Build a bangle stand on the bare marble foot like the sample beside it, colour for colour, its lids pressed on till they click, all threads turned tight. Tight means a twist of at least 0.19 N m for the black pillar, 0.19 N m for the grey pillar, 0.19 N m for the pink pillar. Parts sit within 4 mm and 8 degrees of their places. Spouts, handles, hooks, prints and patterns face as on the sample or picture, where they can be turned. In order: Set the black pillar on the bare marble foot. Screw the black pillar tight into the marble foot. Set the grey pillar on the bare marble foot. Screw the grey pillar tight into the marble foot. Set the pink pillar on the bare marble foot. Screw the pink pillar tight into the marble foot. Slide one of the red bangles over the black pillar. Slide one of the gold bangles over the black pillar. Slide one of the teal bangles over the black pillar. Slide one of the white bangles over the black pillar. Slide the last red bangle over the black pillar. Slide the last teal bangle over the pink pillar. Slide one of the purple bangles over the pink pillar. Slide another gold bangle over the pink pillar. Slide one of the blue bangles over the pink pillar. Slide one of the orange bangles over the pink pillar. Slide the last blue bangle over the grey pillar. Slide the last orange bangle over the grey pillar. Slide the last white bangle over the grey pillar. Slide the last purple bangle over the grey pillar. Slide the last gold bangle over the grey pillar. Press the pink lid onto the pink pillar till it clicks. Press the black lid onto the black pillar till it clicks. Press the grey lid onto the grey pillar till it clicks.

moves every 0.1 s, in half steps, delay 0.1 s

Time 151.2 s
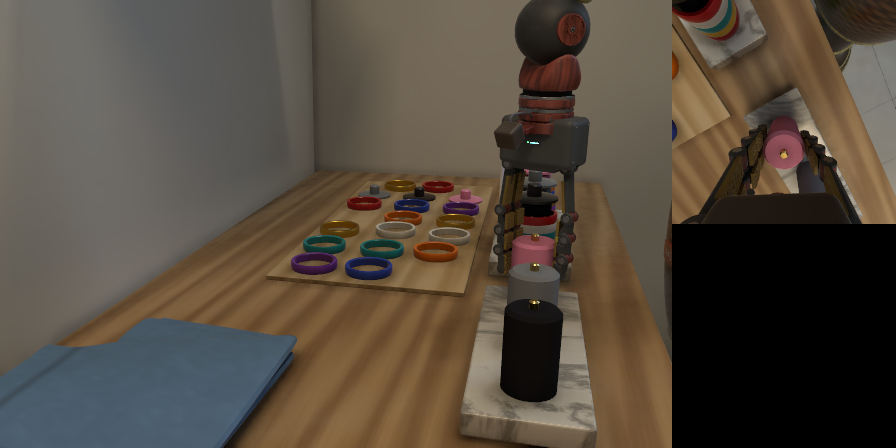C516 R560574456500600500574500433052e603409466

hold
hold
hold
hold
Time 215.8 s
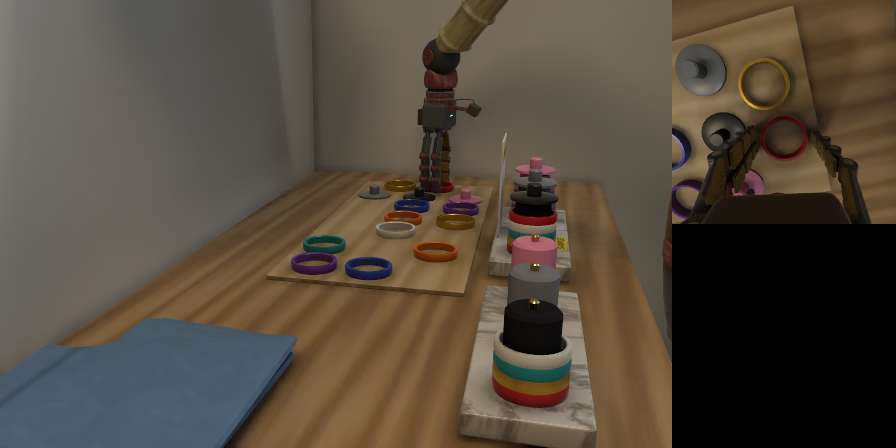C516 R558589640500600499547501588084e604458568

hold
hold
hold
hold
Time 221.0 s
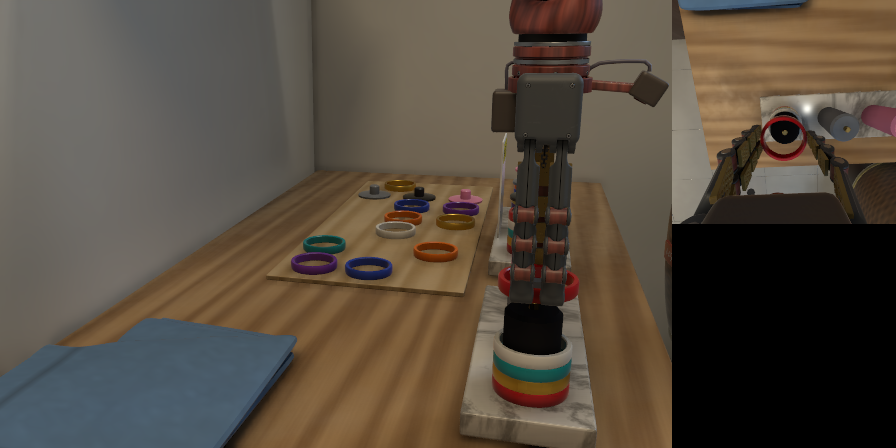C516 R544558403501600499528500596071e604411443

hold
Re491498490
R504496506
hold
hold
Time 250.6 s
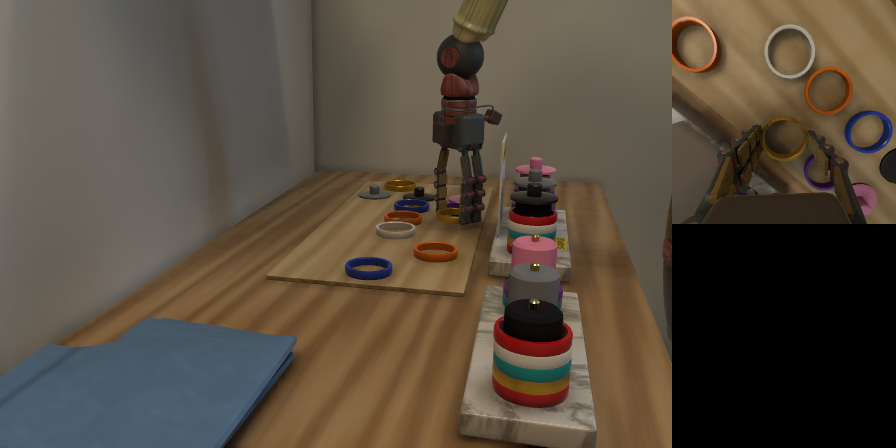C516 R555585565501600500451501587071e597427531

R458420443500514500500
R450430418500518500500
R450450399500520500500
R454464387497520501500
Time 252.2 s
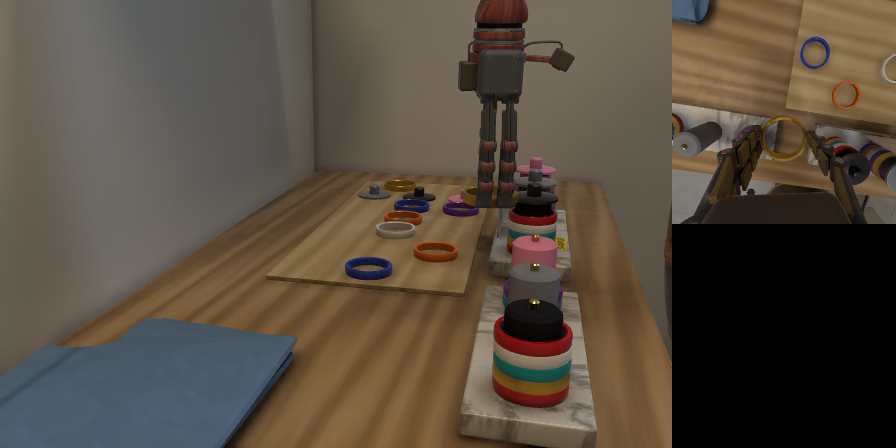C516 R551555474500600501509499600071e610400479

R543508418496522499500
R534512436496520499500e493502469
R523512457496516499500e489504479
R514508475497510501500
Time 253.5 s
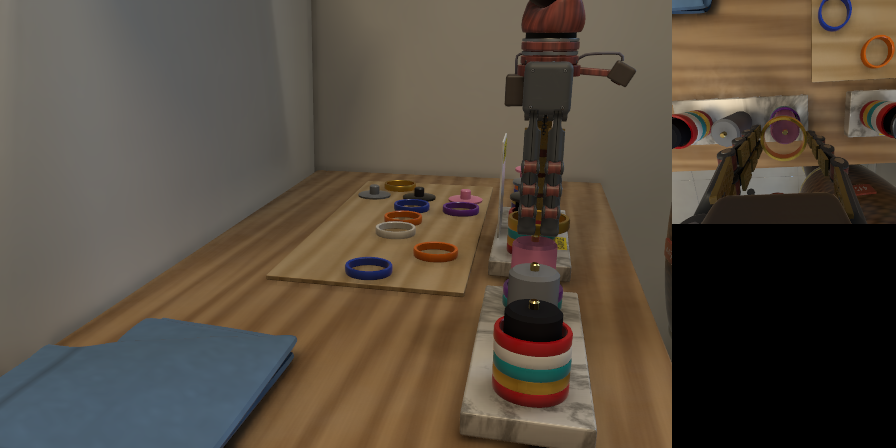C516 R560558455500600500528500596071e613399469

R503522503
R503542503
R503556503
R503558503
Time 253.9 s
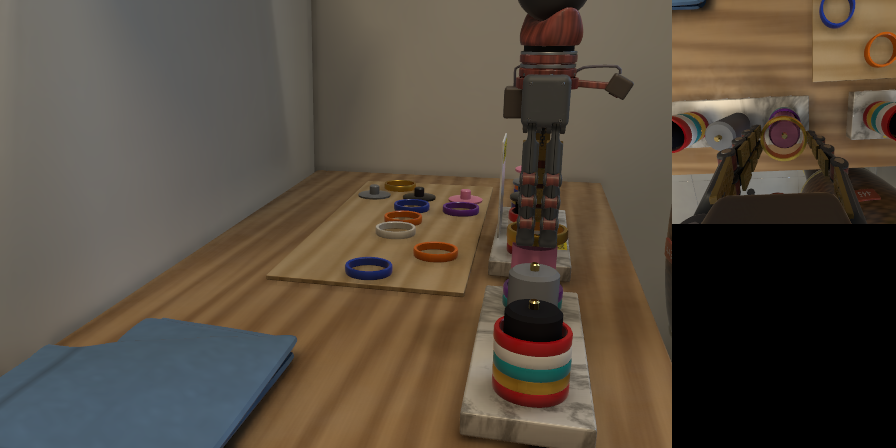C516 R560563456501600500528500596071e609402468

R502548501
R504534501
R504522501
R502514501
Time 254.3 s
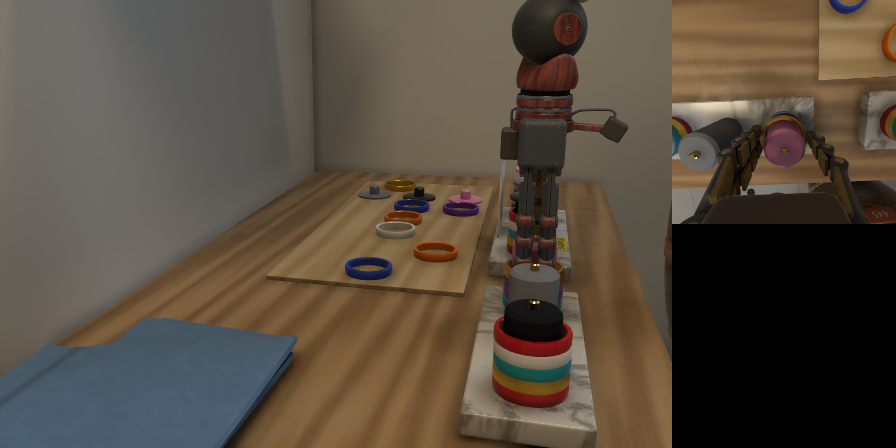C516 R560575456501600500528500596071e601409466

R502510501
R501506503
hold
hold
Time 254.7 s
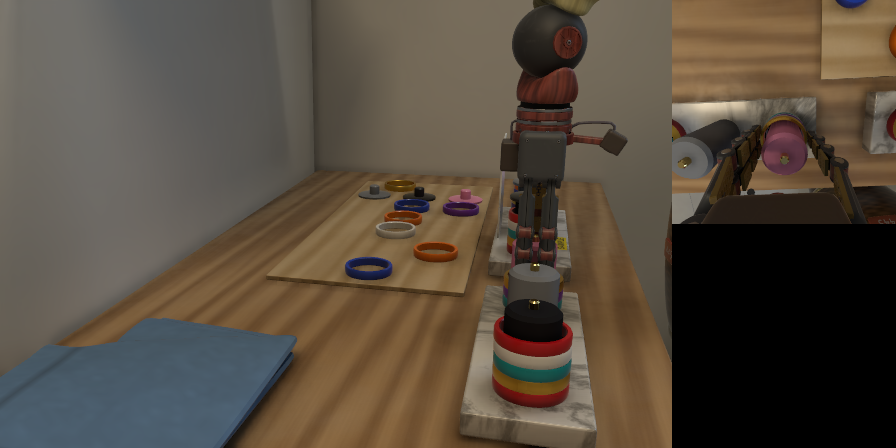C516 R560578456500600500528500596071e599412466

hold
R504498501500500500513
hold
hold
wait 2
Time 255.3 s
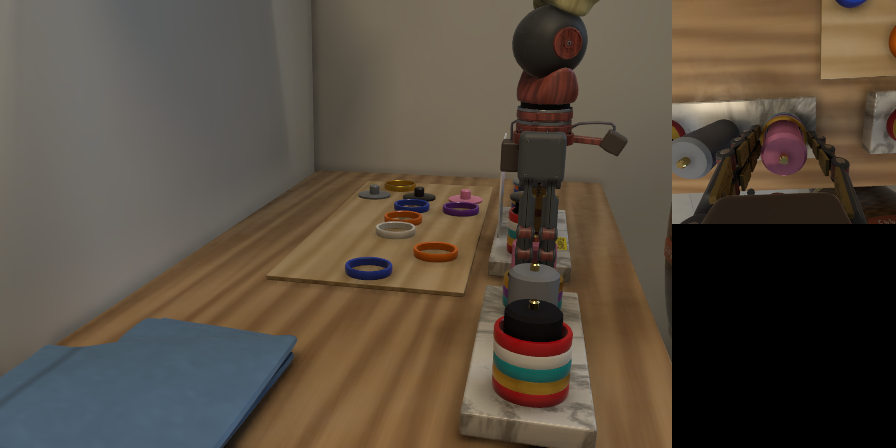C516 R560578456501600500528500596075e599412466

hold
R502488501
R502476501
R502456501
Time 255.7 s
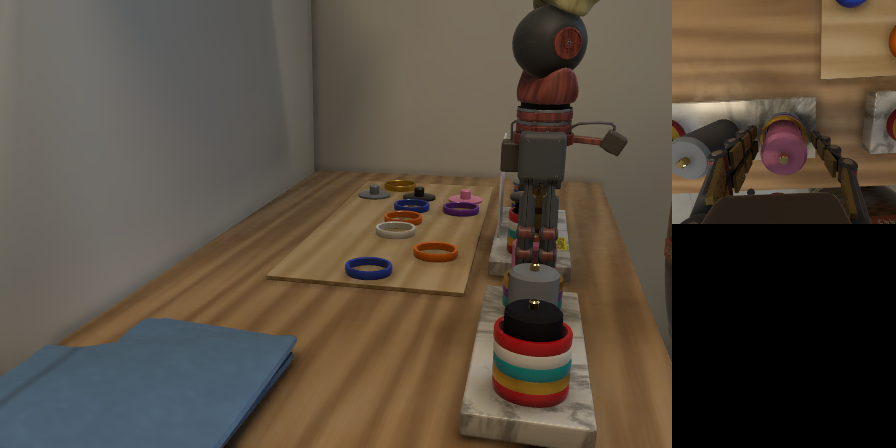C516 R560577456501600500528500596084e600411466

R503432503
R501422503
R500428504
R488446515
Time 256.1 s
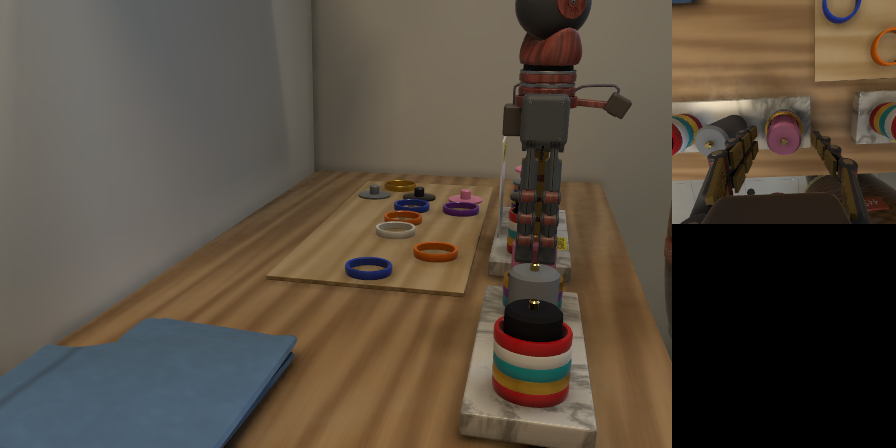C516 R560563456500600500528500596084e611401469

R465460534
R445476552
R433492566
R429506571
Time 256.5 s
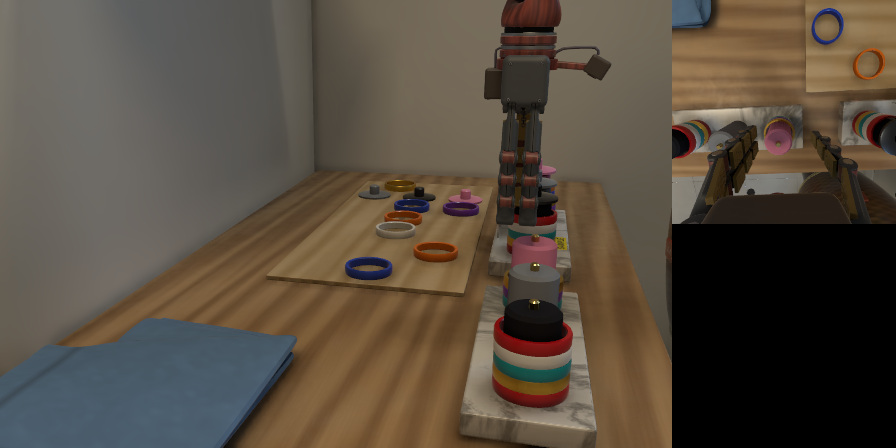C516 R553556462500600499528500596084e610400472

R429516571
R431526567
R433538566
R434544564
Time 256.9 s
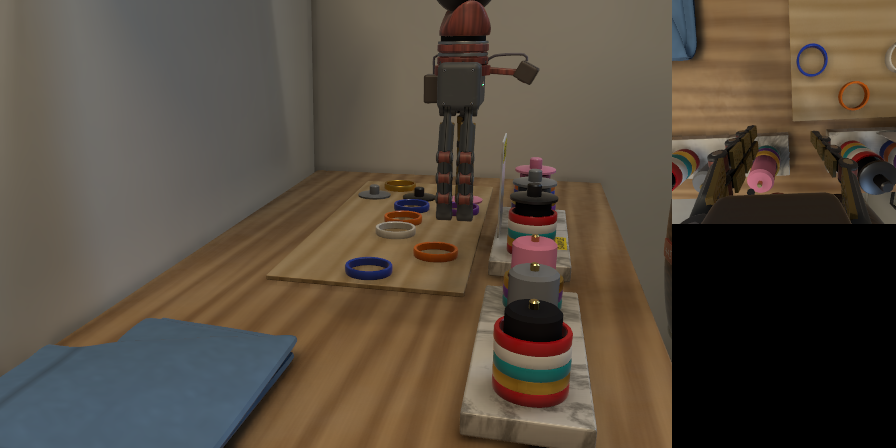C516 R537560477501600499528501596084e599406479

R436548565
R437550563
R437550561
R444544555
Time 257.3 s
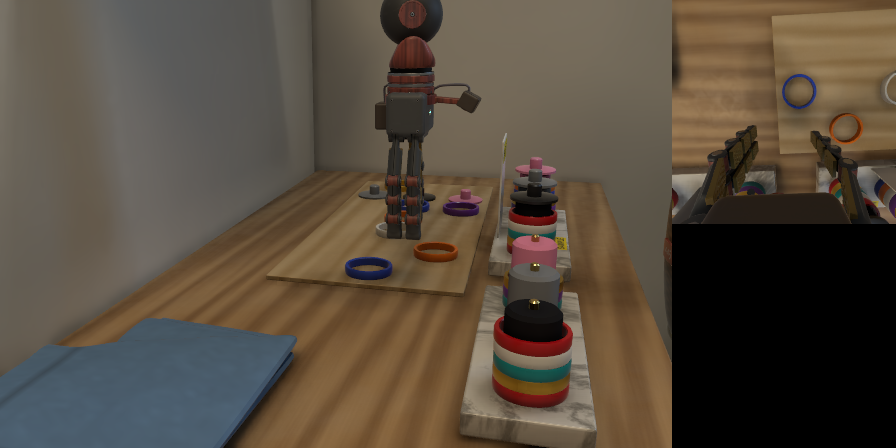C516 R523571491502600499528500596084e586418487

R454538546
R465528534
R479516522
R489506511
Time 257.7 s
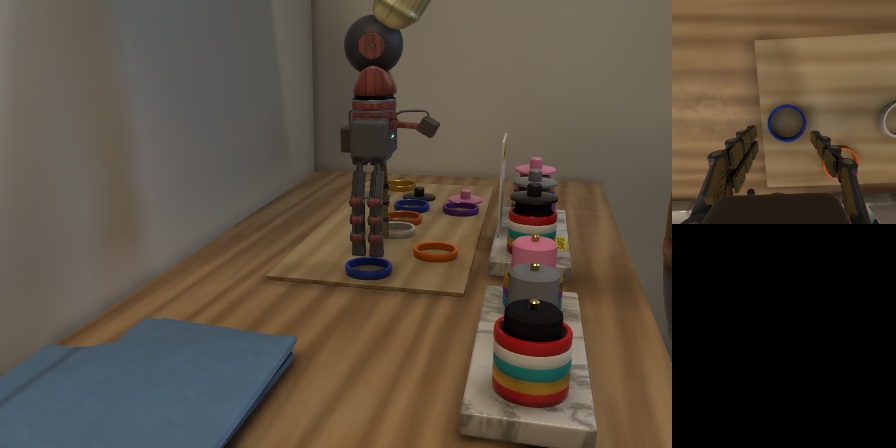C516 R512580501502600499528500596084e577428492

R498500506
hold
hold
hold
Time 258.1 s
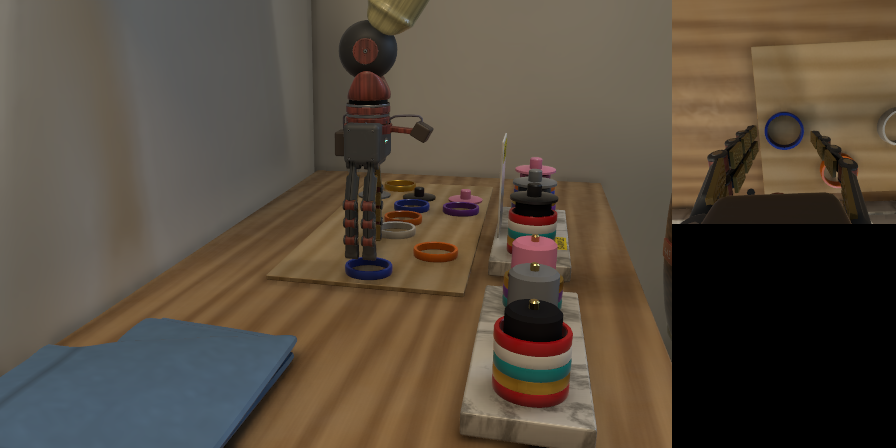C516 R510581502501600500528500596084e576429493

hold
hold
R501496503
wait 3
R504506501
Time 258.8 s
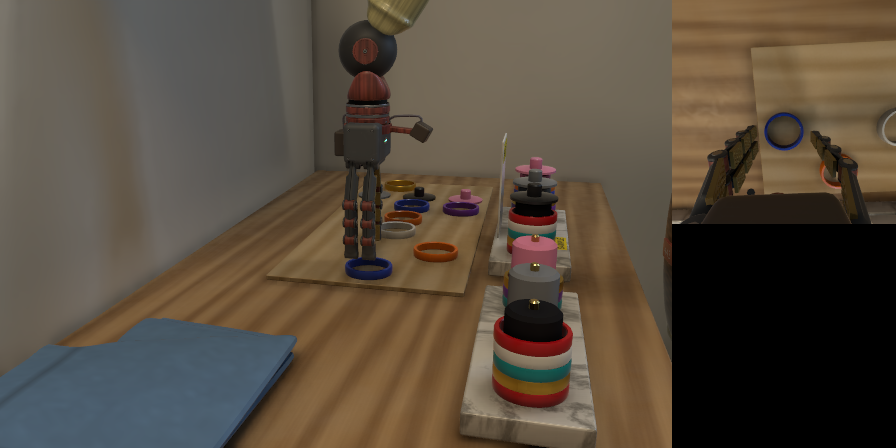C516 R510581502501600500528500596084e576429493

R504516501
R504528501
R502532501
R504526501
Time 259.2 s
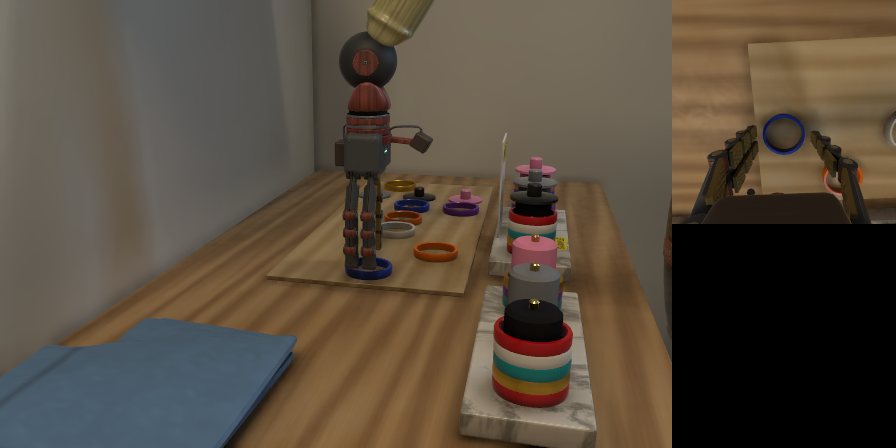C516 R510586502501600500528500596084e574432493

R504516501
hold
hold
hold
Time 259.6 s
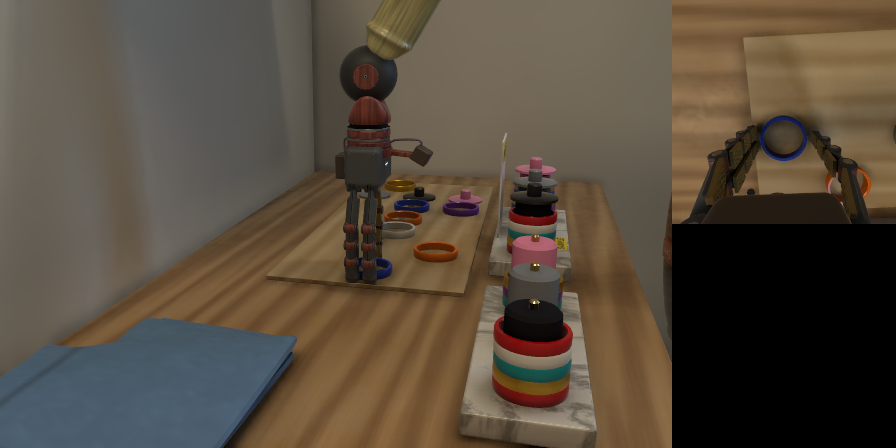C516 R511589502501600500528500596084e573435494

hold
R502498501500500500480
hold
hold
hold
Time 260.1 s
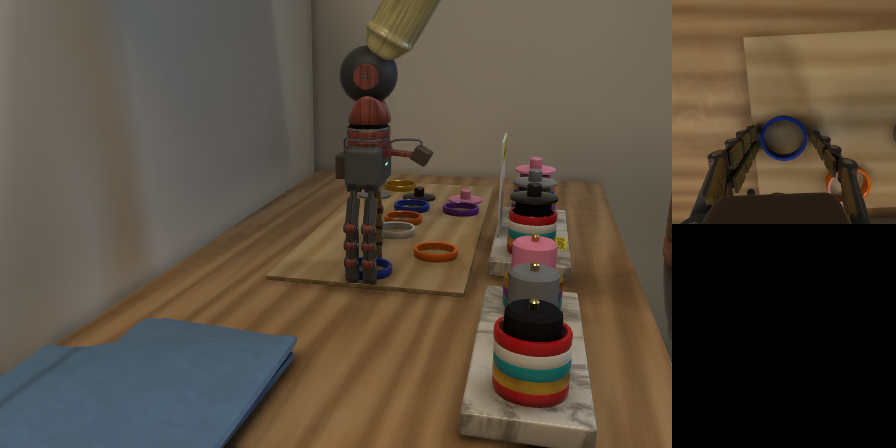C516 R511590502501600500528500596084e573435493

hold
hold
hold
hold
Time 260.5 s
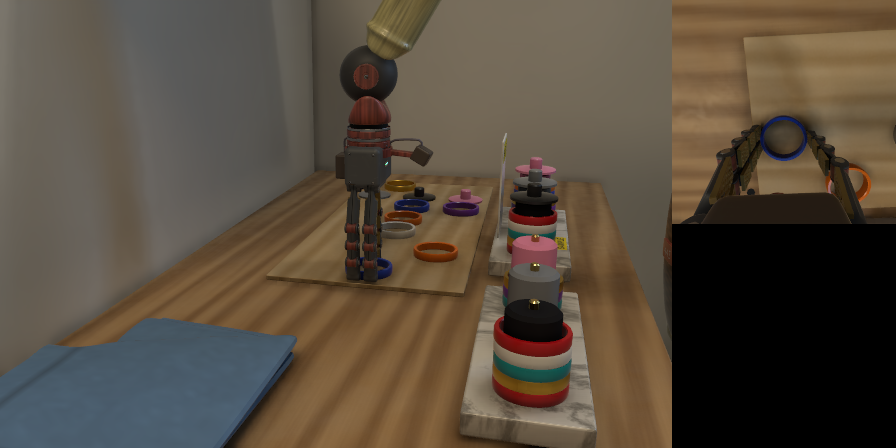C516 R511589502501600500528500596071e573435493

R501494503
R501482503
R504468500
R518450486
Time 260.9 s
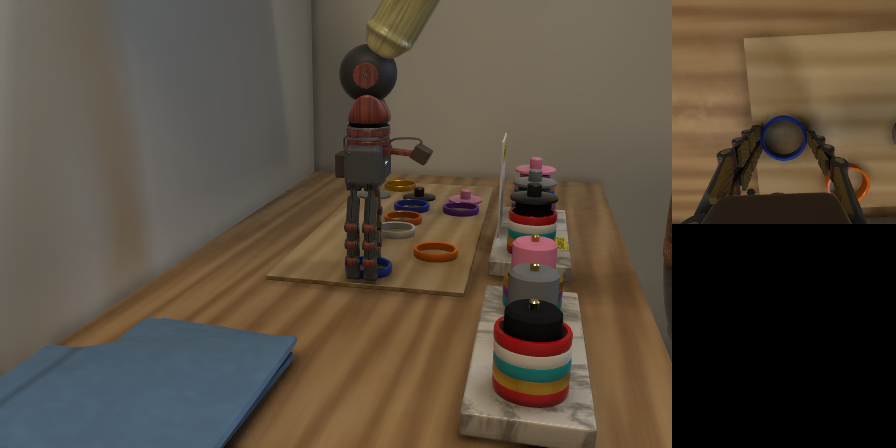C516 R510588502501600500528500596071e573434494

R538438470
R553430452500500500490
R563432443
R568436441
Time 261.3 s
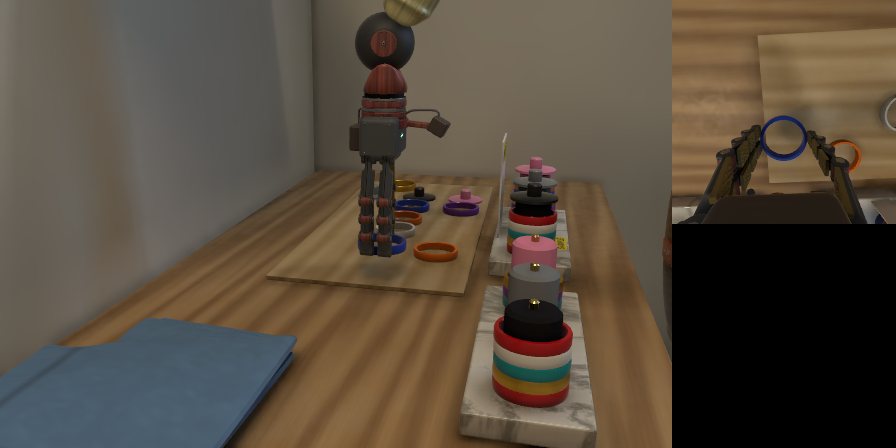C516 R517577496500600500528500596072e581423489

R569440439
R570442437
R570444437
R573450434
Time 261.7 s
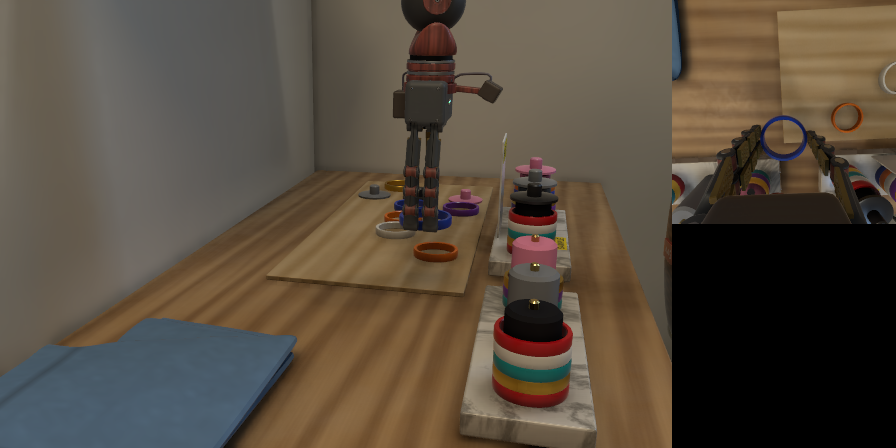C516 R531564483499600500528500596071e595410482

R578458434
R579474430
R576490431
R567504438
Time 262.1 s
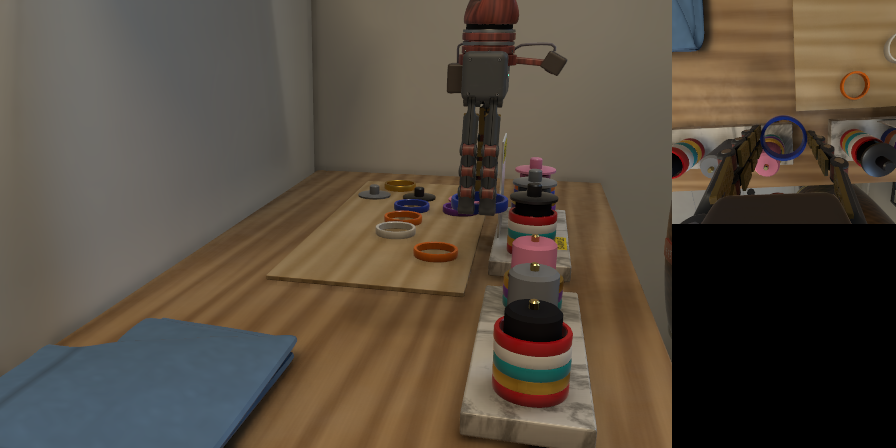C516 R547555468500600501528500596071e609401475

R556510451
R538512468
R524508482
R514504492
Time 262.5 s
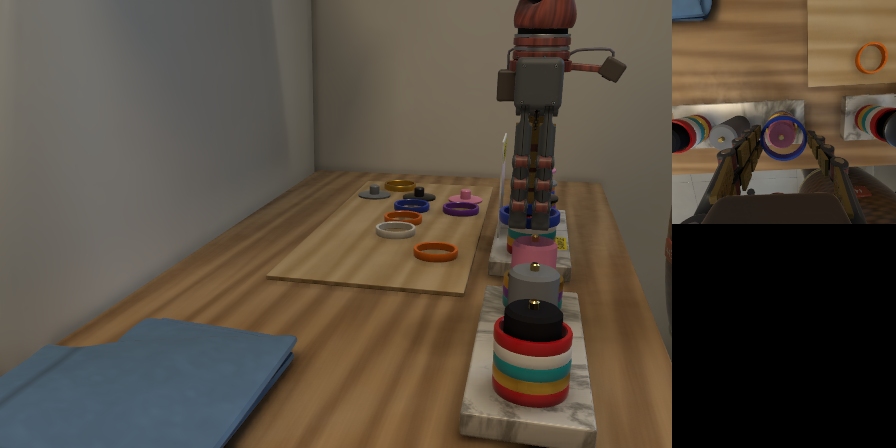C516 R558557457500600501528499596071e613399470

hold
hold
hold
R502510501
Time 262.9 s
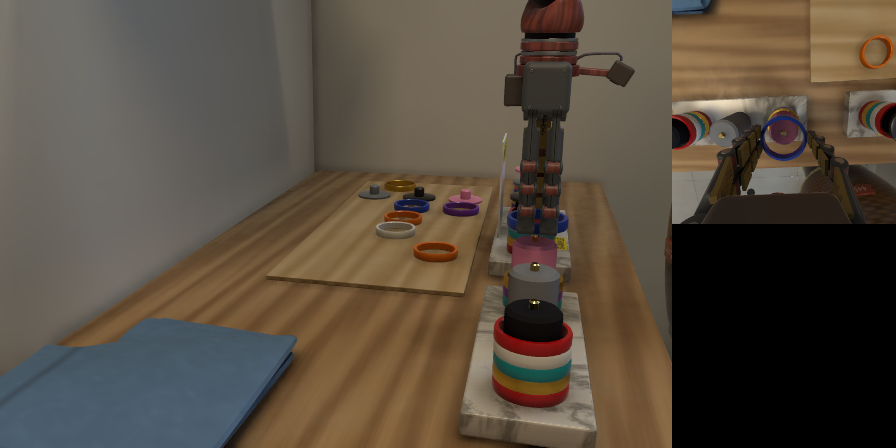C516 R560558456501600500528500596071e613400469

R502528501
R504548501
R504558501
R502550501
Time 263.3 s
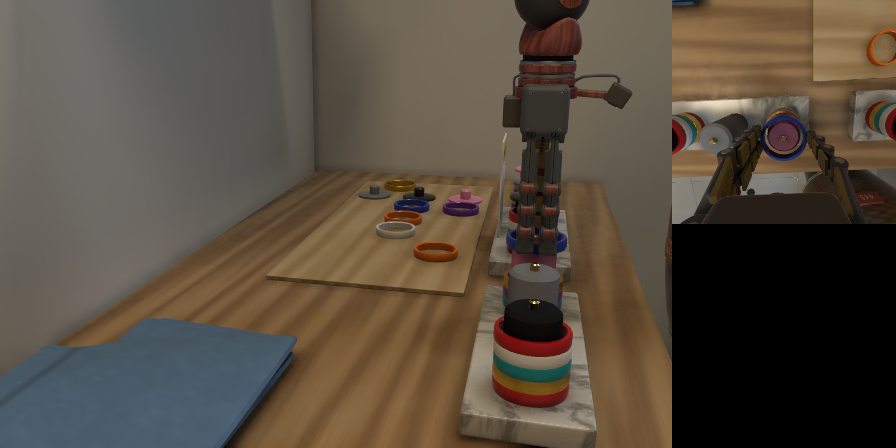C516 R560566456501600500528500596071e609403468

R504534501
R504520501
R504514501
hold
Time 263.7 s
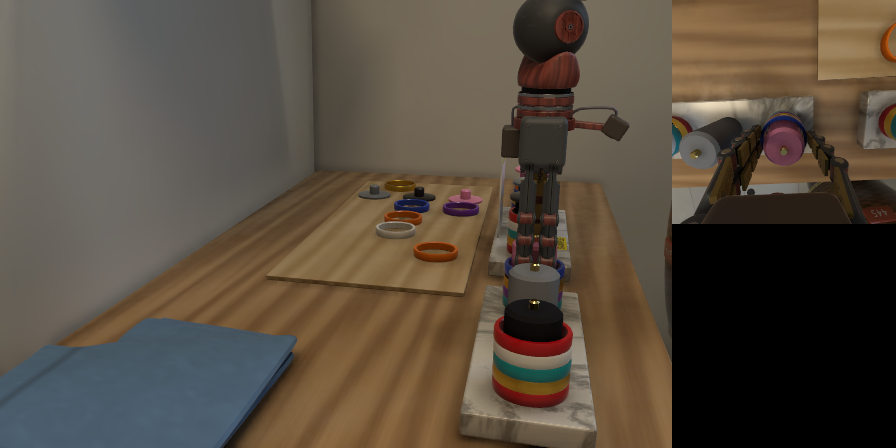C516 R560574456501600500528500596071e603409467

hold
hold
R501498503500500500513
hold
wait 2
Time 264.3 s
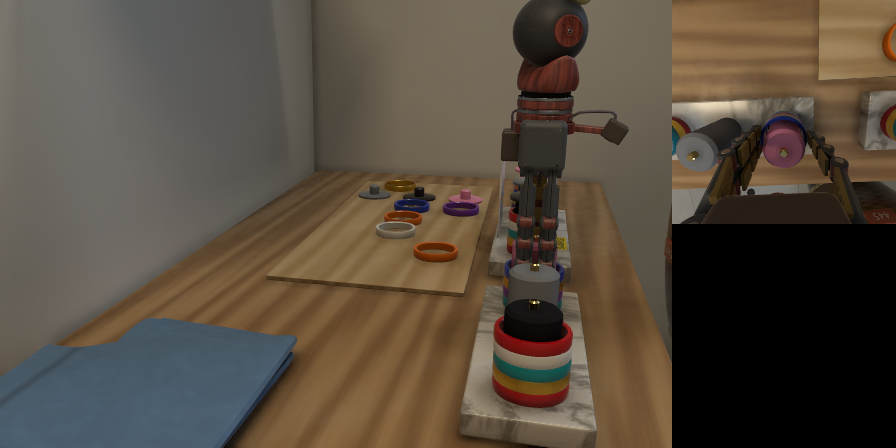C516 R560575456501600500528500596071e602410466

hold
hold
hold
hold
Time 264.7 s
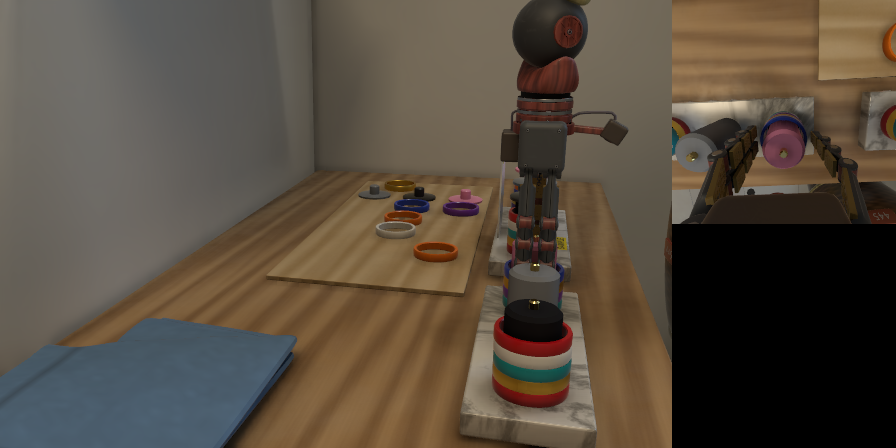C516 R560575456501600500528500596084e602410466

R504494501
R502482501
R502464501
R502440501
R503426503
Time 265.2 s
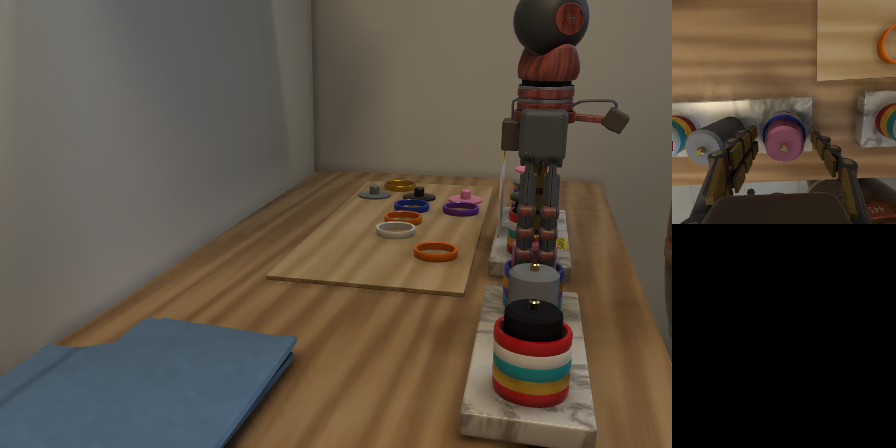C516 R560570456501600500528500596084e604407467

R499432514500502500500
R493448534500504500500
R482468564500506500500
R471484590500508500500
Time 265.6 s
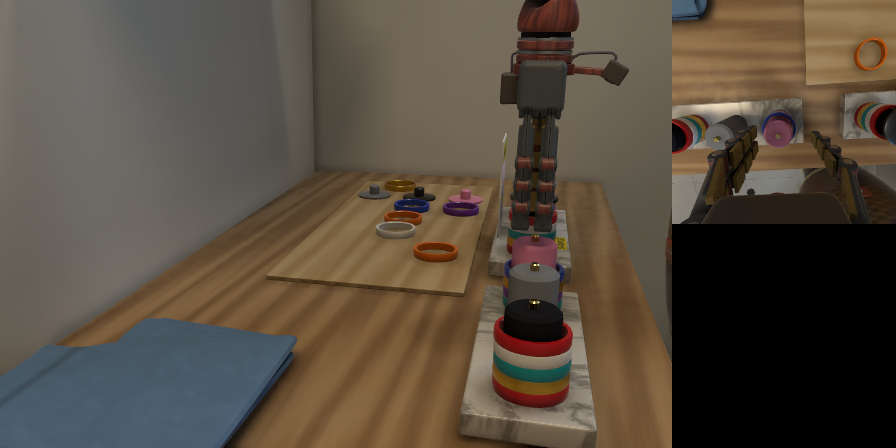C516 R558557460500600500530500595084e613399471

R467502605501510498500
R468516608501510498500
R470530604502510501500
R471540600502510501500
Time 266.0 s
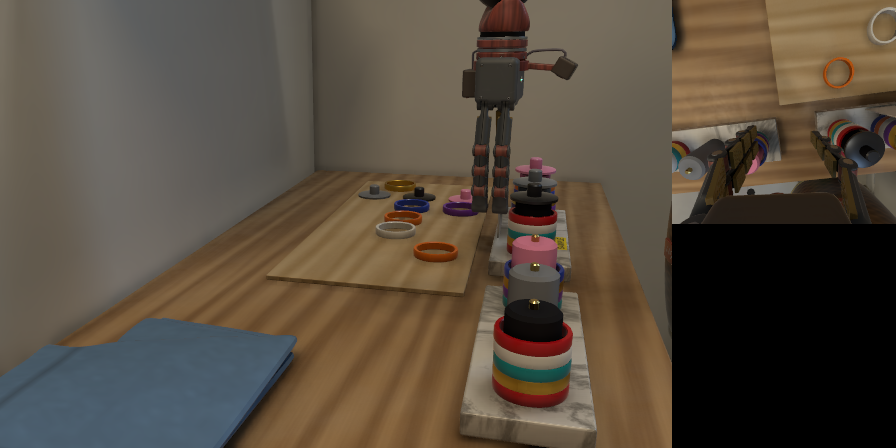C516 R551559482501600499537501593084e609401481

R472546599502510501500
R473552597502510501500
R474556595504510501500
R473556590504510501500
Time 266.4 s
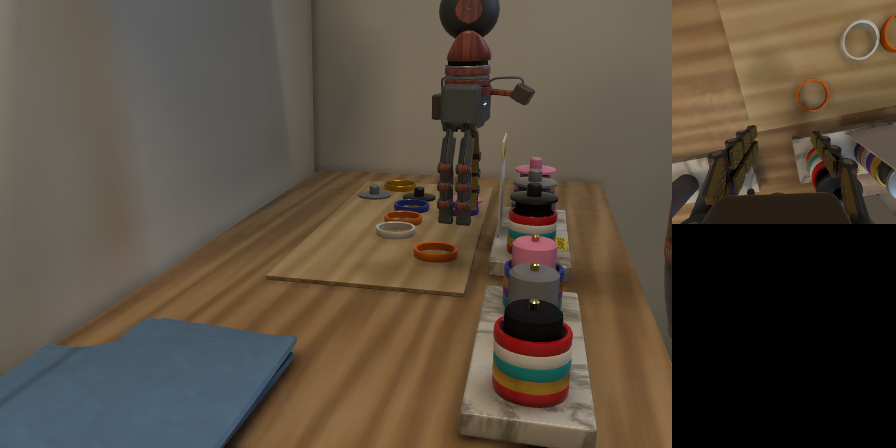C516 R545570503501600498544501590084e599409492

R477548581502510501500
R482538568501508503500
R488526547501506503500
R494516528502506501500
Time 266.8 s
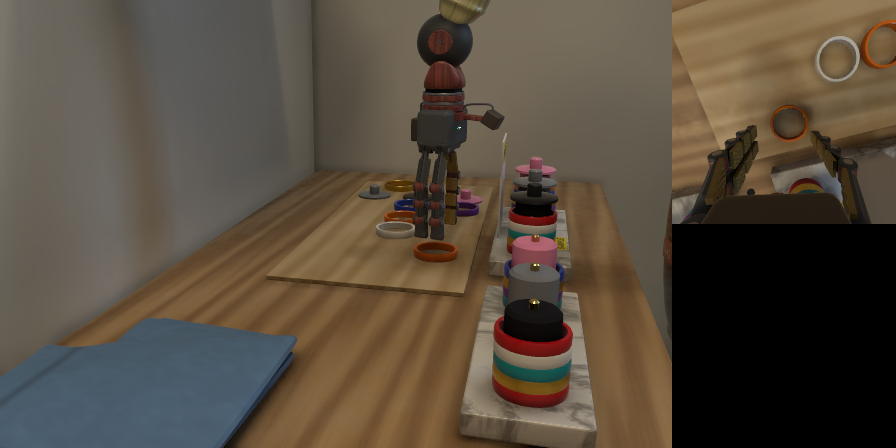C516 R540579519501600498549501587084e591418503

R497506512
hold
hold
hold
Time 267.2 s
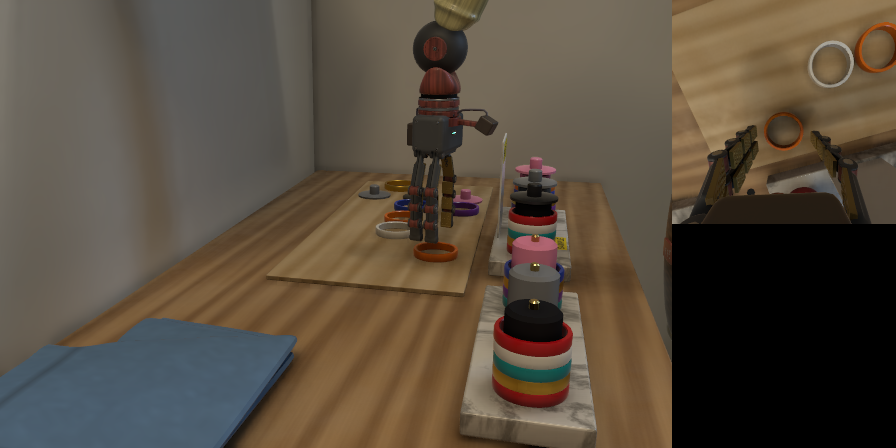C516 R539581521501600499551500586084e589421505

R503506499
R502516501
R502528501
R502532501
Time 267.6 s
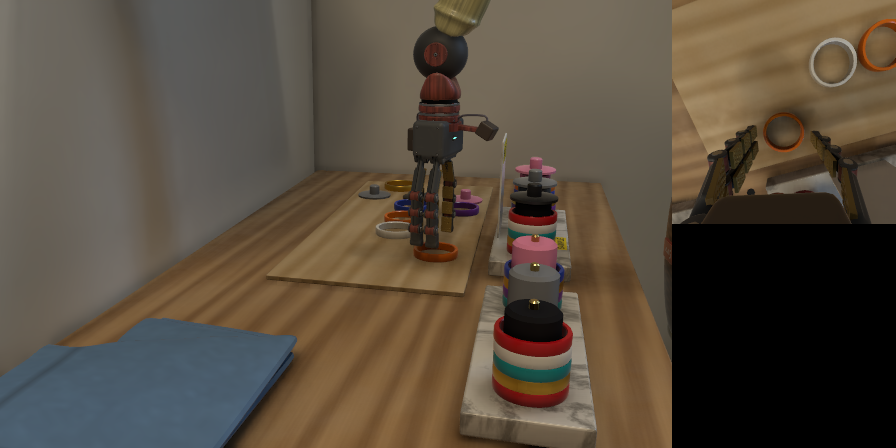C516 R539584521501600499551500586084e588422505

R503526499
R503514499
hold
hold
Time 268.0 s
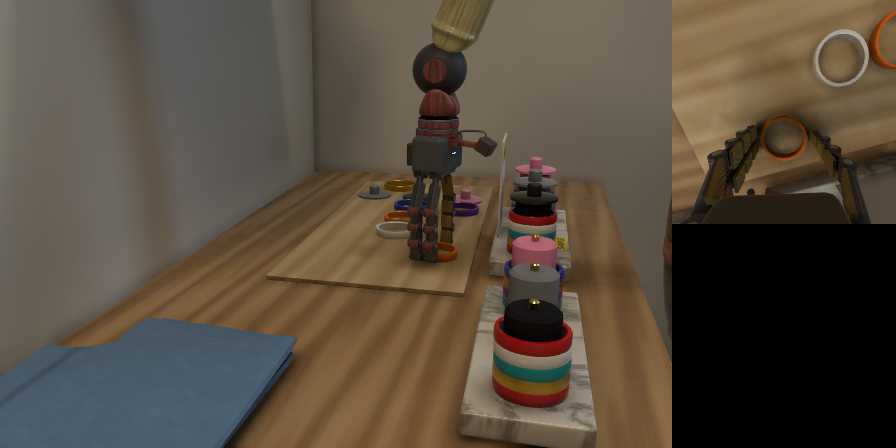C516 R539589521501600499551500586084e585427506

R502498501
hold
hold
hold
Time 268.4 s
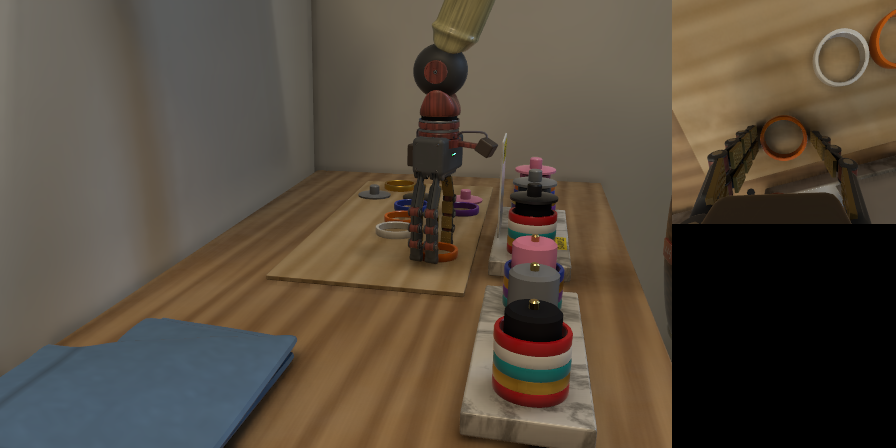C516 R539589521501600499551500586084e585427506

R502496501500500500480
hold
hold
hold
hold
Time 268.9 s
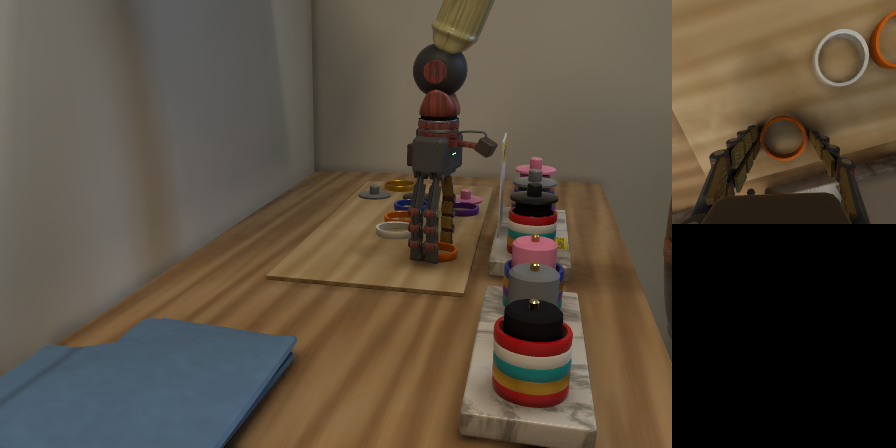C516 R539589521501600499551500586078e585427506

hold
hold
hold
hold
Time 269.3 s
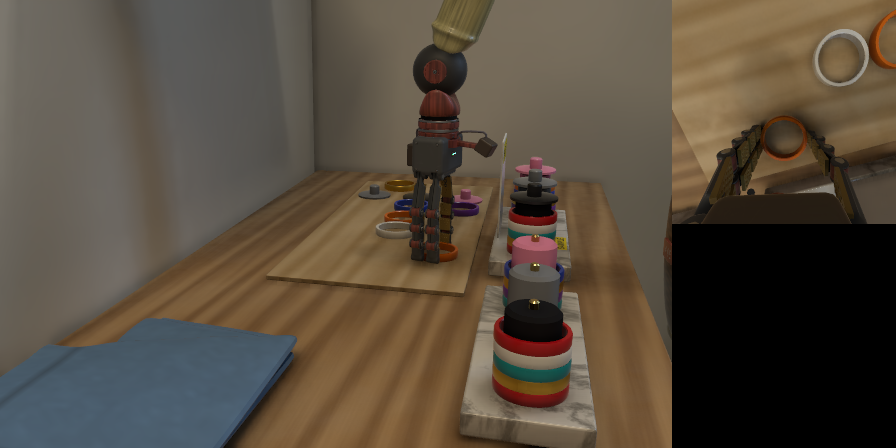C516 R539589521501600499551500586071e585427506

hold
R503490499
R503476499
R505458487
R512442468500496500500
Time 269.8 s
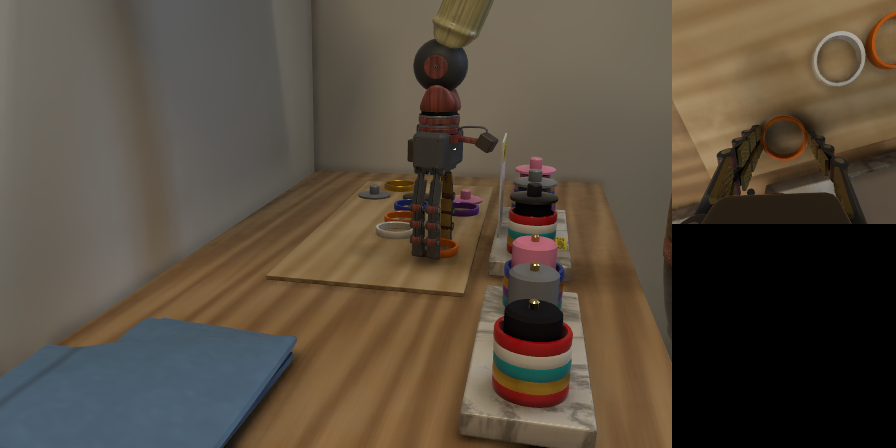C516 R539586521501600499551500586071e586425506

R522434444500494500500
R525432424500492500500
R527436414500492500500
R528440412498490499500
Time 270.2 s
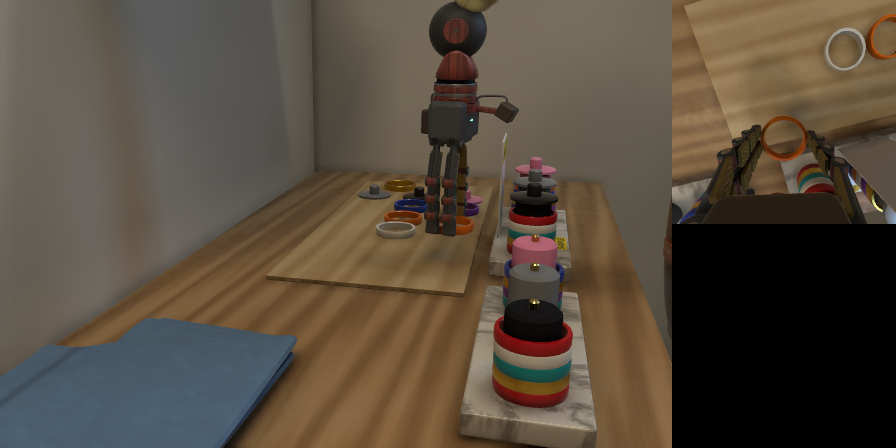C516 R543573508500600500547500588071e594414497

R531442411498490499500
R531442411498490499500
R533446410499490497500
R533454405497490497500
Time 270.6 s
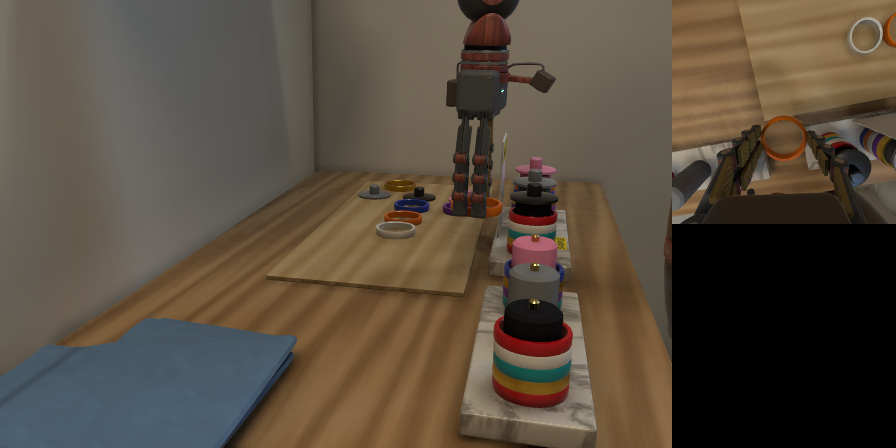C516 R549561489499600501540499591071e605404486

R534466402496490499500
R533482399498490499500
R532496407498490499500
R527508420496490499500
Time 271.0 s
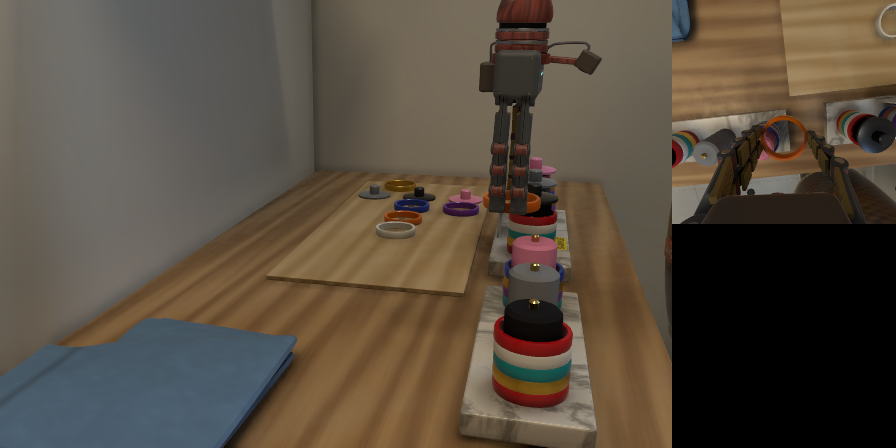C516 R556555468500600501534499594071e613399476

R521512442496492499500
R515510463498494499500
R509506482
R507502494
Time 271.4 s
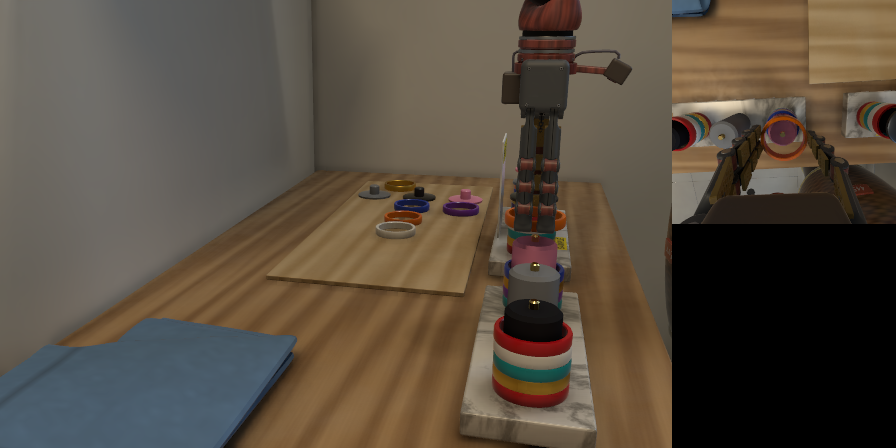C516 R559558456501600501528499596071e614399470

hold
hold
hold
R501508503
R501522503
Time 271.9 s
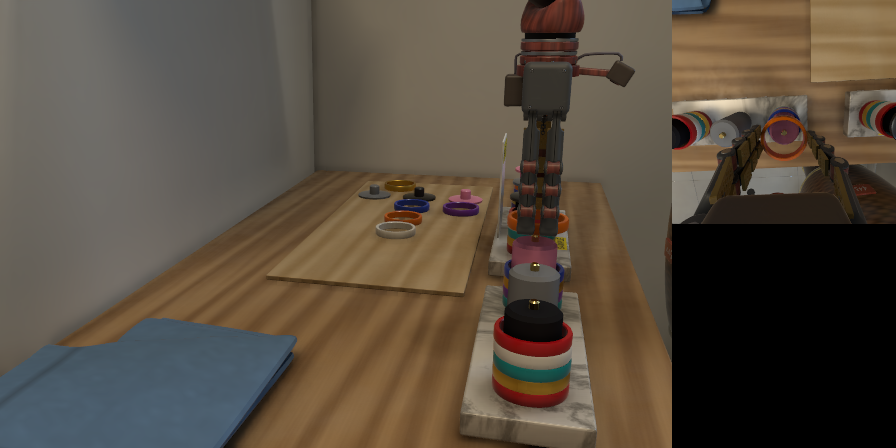C516 R560558456501600500528500596071e613400469

R503538503
R504544501
R502538501
R502528501
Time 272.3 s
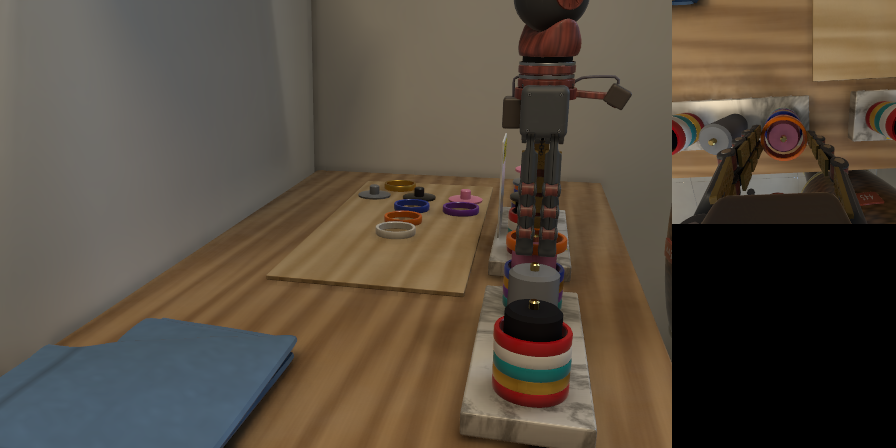C516 R560566456501600500528500596071e608404468

R504518501
R504512501
hold
hold
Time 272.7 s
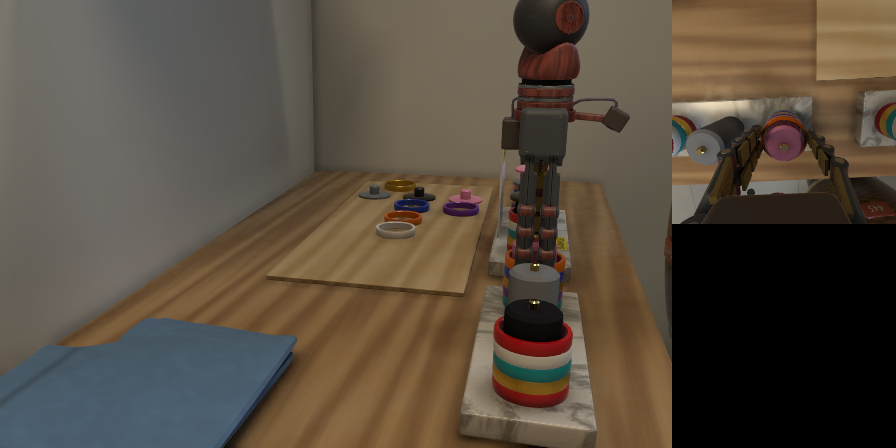C516 R560571456501600500528500596071e604407467

hold
hold
R503500503500500500513
hold
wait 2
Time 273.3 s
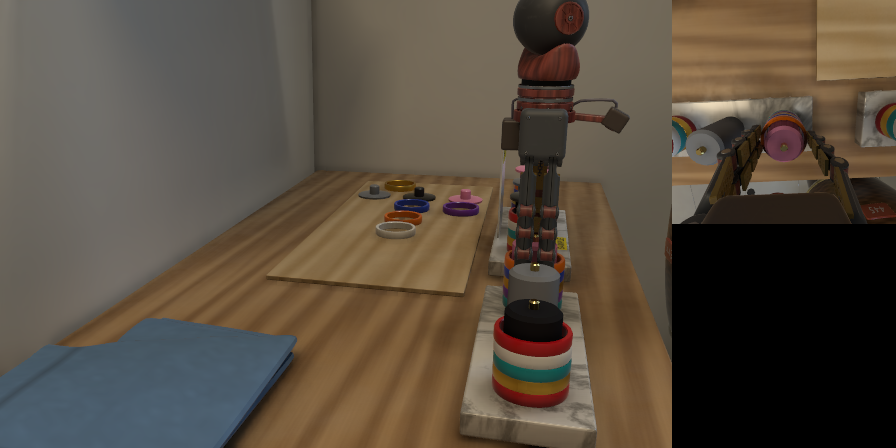C516 R560571456501600500529500596071e604407467

hold
hold
hold
R502496501
R502488501
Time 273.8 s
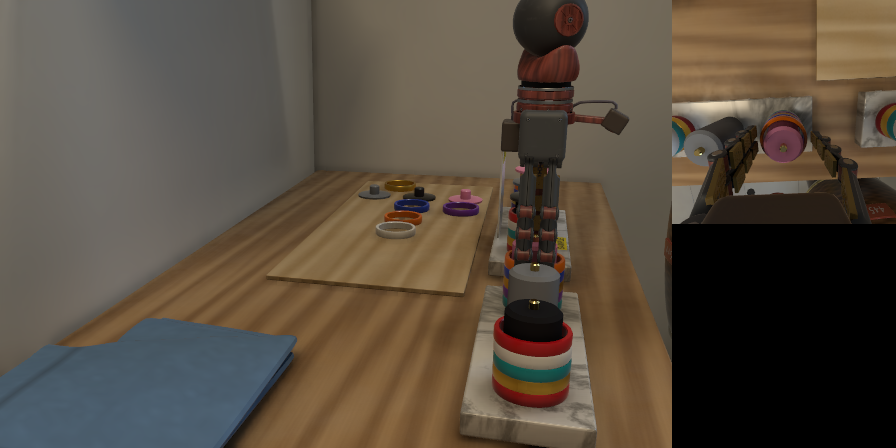C516 R560572456501600500528500596084e604408467

R502474501
R502454501
R503436503
R497434518
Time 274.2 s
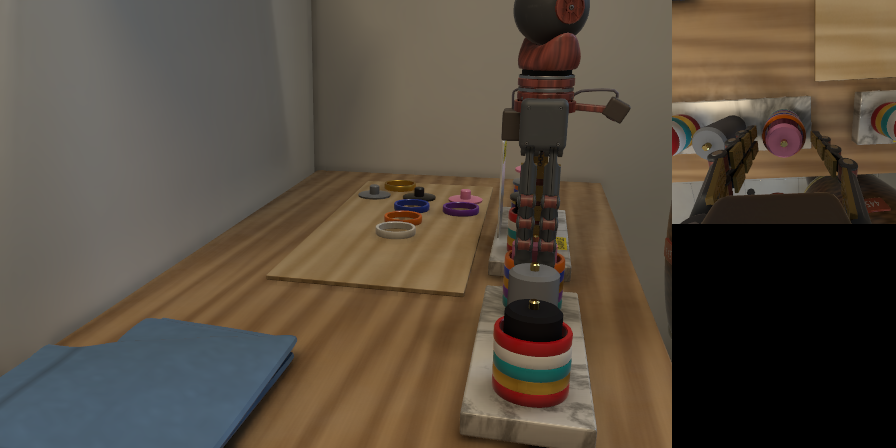C516 R560567456501600500528500596084e607405468

R490450541
R480470574
R468484603
R464492624
